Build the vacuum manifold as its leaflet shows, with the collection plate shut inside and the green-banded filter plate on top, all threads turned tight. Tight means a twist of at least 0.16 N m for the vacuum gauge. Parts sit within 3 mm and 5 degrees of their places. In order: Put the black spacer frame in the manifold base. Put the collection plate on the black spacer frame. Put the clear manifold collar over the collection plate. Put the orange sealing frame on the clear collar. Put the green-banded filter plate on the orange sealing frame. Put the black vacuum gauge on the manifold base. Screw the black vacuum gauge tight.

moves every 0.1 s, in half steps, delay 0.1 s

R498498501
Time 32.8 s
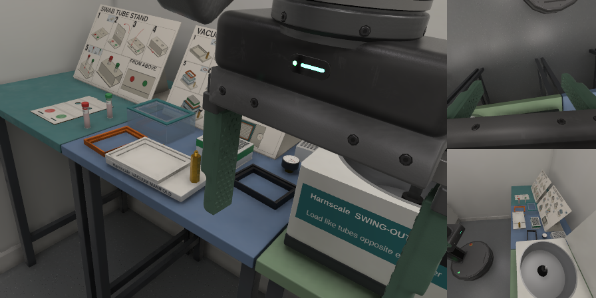C528 R513544291500600500425500567110e427453279

B501502498
B503508494
B506517487
B510526481
B513534475
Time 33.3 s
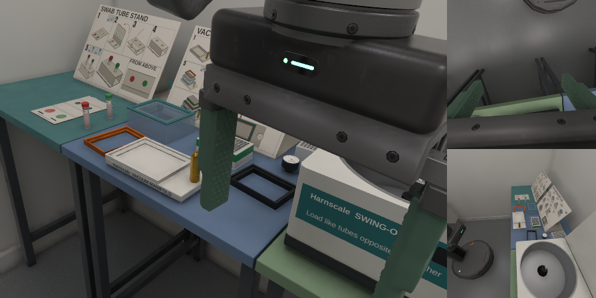C528 R511544293500600500428500569110e424453284

B516540469
R498500501 B519546464
B521551461
B523556457
B525559454
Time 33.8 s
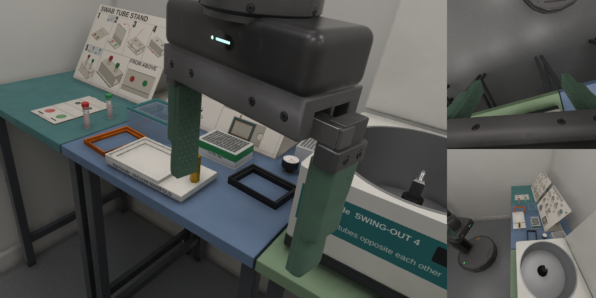C528 R502544303500600500440500580110e416453306

B526561453
B526562452
B526562451
B526561452
B525559454
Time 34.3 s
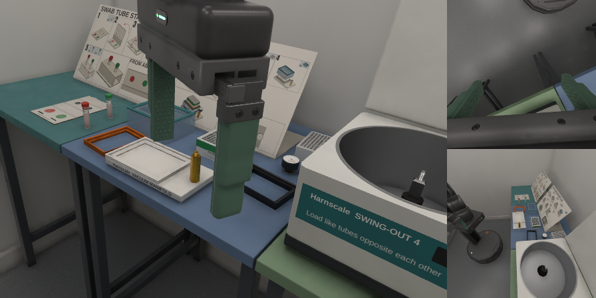C528 R494544317500600500456500590110e410453335

B523556457
B521552460
B519546464
B516540469
B513534474
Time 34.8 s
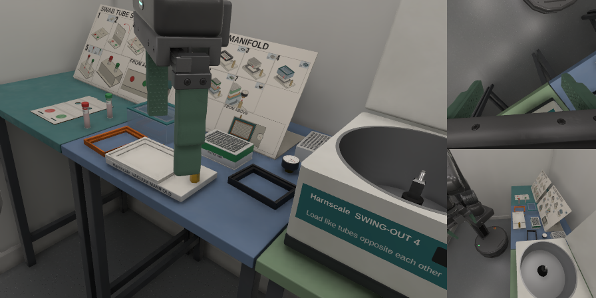C528 R490544328500600500469500595110e409453359

B510526480
B507518486
B504510492
hold
hold
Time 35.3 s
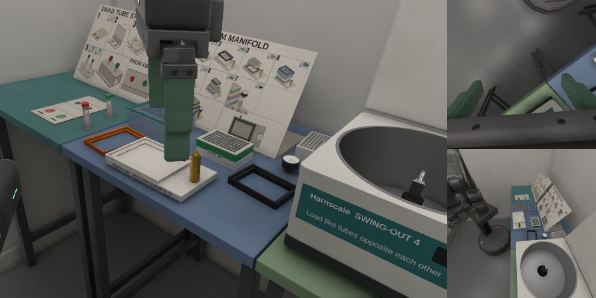C528 R489544331500600500472500596110e409453366

hold
hold
hold
R501498506499506502500
R502498511498514503500
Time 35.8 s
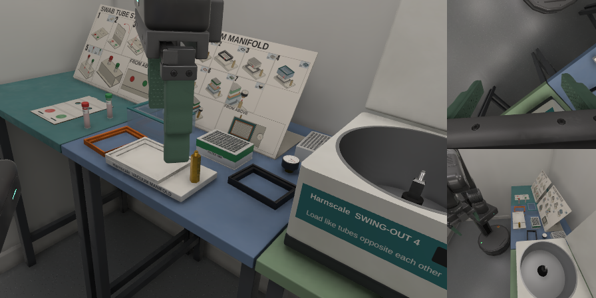C528 R489544331499600499476500597110e410453366

R505500524499526504500
R508500536500540507500
R512500544500548510500
R514500548503552510500
R513498550504554508500
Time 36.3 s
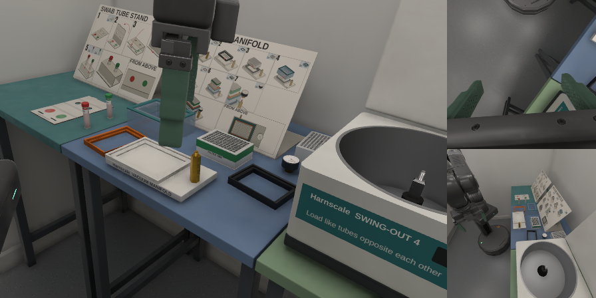C528 R492544341492600501512500599110e414454368

R512500551505554506500
R515500551508554503500
R516498552510554500500
R516498552514552498500
R516498552517552498500
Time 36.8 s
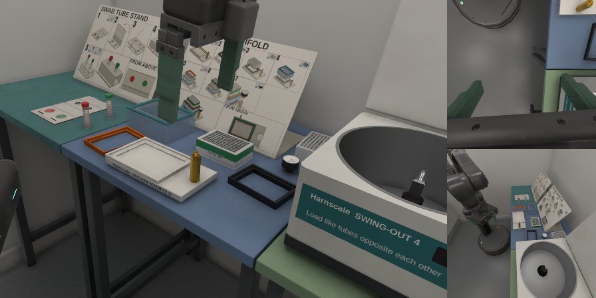C528 R497544356494599516564492577110e416455370

R516498552520552497500
R519498552522552494500
R519498552526552495500
R518498553529552494500
R521498553532550491500
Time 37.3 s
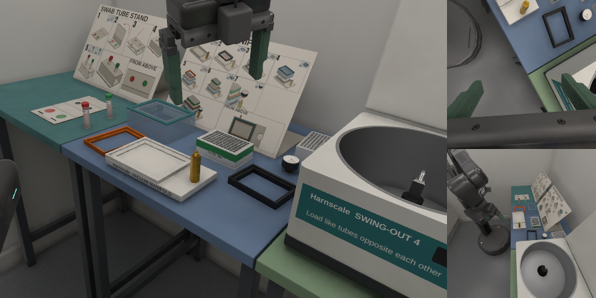C528 R502544369509593535590477537110e413454370

R522496551533550490500
R521494548536548489500
R521494548538548489500
R524494545537548488500
R523494542537546488500
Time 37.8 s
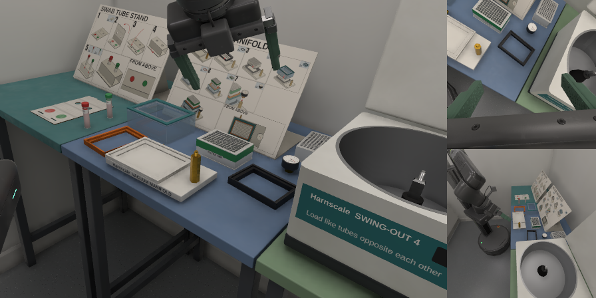C528 R510543384543573554590464477110e406452370

R523494542537546488500
R524494541535548486500
R525494541534548485500
R524494538531550488500
R524494535529552492500
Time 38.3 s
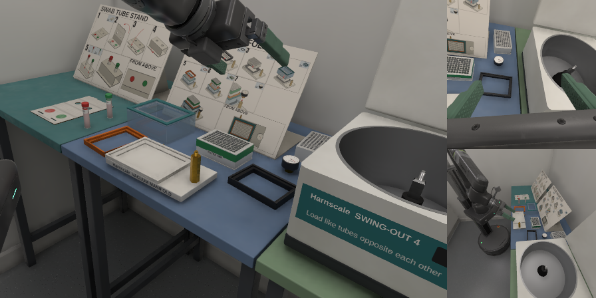C528 R517541395574549545563470429110e402451372

R523494532528552493500
R520496527522550497500
R513498522517544500500
R507498518512530504500
R504498511508520503500
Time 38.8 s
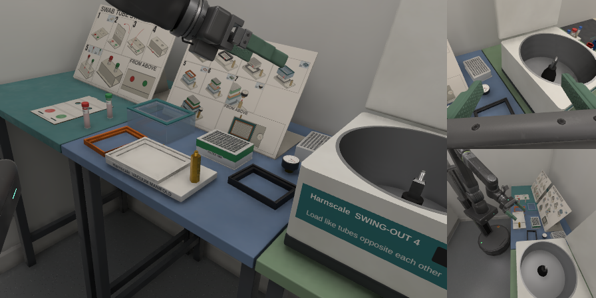C528 R521541401588543522531483407110e402451375

R504498508506516502500
R504498508505514504500
R506496509505516504500
R508496513507524508500
R509498522510532513500
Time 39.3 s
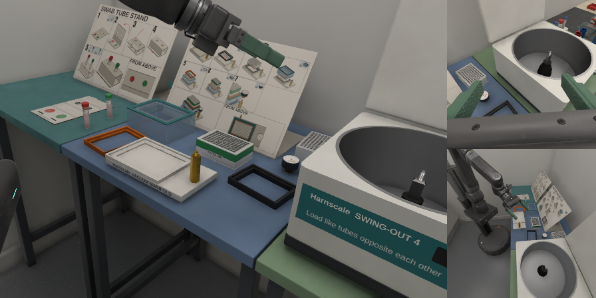C528 R523540404589545508514490402110e403452377

R509506532514538518500
R508514536515542524500
R507532540512542527500
R506550542511542528500
R509568542508540523500
